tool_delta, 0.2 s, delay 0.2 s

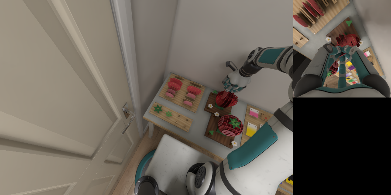R 495 621 421, 5 100 5, 87 -2 -49, 9, tips 0 -11 145, 9 -2 147, 7 11 147, -7 11 147, -10 -3 147. Base. Camera 831, 0 87 50, 100 0 0

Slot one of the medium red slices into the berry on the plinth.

R499499505500501500491t500502499i497506497m497494497r503494497l503505498
